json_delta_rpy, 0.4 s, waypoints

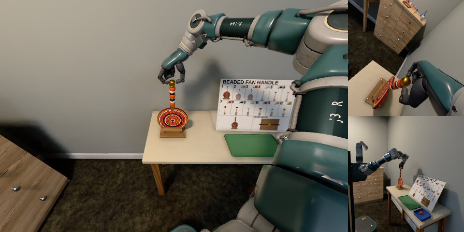R 561 -233 311, -2 -1 -100, 38 92 -2, 17, tips 16 25 107, 18 68 108, 6 45 63, -10 42 56, -22 42 51. Base. Head -25 42. Camera 129 -40 554, 67 -31 -67, -42 -91 0

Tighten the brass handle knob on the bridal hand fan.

{"arm": {"position": {"x": 0.3, "y": 3.4, "z": 1.3}, "rotation": {"roll": 1.7, "pitch": 0.0, "yaw": 42.4}, "grip": 0.19, "thumb": {"thumb_x": 1.2, "thumb_y": -0.9, "thumb_z": 0.0}, "index": {"index_x": -1.0, "index_y": 1.0, "index_z": 0.0}, "middle": {"middle_x": 0.0, "middle_y": -1.3, "middle_z": 10.2}, "ring": {"ring_x": 0.0, "ring_y": -1.4, "ring_z": 7.8}, "little": {"little_x": -0.2, "little_y": -1.4, "little_z": 5.2}}, "head": {"pan": 0.1, "tilt": 0.0}}
